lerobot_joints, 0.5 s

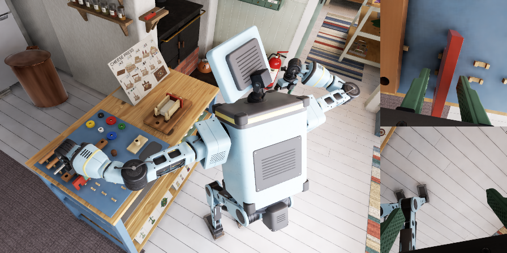R joints 140 90 -90 137 -77 102 -132, 326 -380 939, 1 -1 -100, 1 -100 1, 110. L joints 121 105 -88 62 90 -91 -95, 225 812 867, 0 0 -100, -79 -61 0, 37. Torso joints 335. Base. Camera -462 587 1892, 59 -27 -76, -37 -93 4
{"right_j1.pos": 140.2, "right_j2.pos": 89.9, "right_j3.pos": -90.4, "right_j4.pos": 137.4, "right_j5.pos": -77.3, "right_j6.pos": 101.9, "right_j7.pos": -131.7, "right_grip.pos": 100, "left_j1.pos": 121.4, "left_j2.pos": 104.8, "left_j3.pos": -88.1, "left_j4.pos": 61.9, "left_j5.pos": 89.6, "left_j6.pos": -91.5, "left_j7.pos": -95.0, "left_grip.pos": 34, "t1.pos": 334.9, "forward.pos": 0.0, "left.pos": 0.0, "turn_left.pos": 0.0}

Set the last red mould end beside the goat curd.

{"right_j1.pos": 140.2, "right_j2.pos": 89.9, "right_j3.pos": -90.4, "right_j4.pos": 137.3, "right_j5.pos": -77.3, "right_j6.pos": 101.9, "right_j7.pos": -131.7, "right_grip.pos": 100, "left_j1.pos": 121.4, "left_j2.pos": 104.7, "left_j3.pos": -87.8, "left_j4.pos": 61.9, "left_j5.pos": 89.5, "left_j6.pos": -91.7, "left_j7.pos": -95.0, "left_grip.pos": 0, "t1.pos": 334.9, "forward.pos": -0.1, "left.pos": 0.1, "turn_left.pos": 0.0}
